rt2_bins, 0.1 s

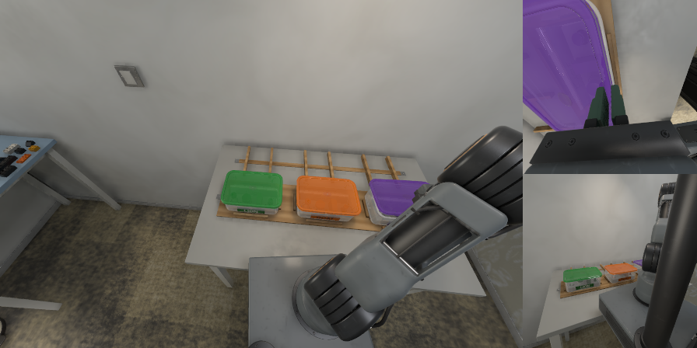R 296 -378 124, 0 -3 -100, -99 13 0, 9. Base. Head -2 52. Camera 15 164 724, 61 -2 -79, -3 -100 0

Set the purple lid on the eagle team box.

0 127 129 124 128 126 128 242 128 128 128 128 128
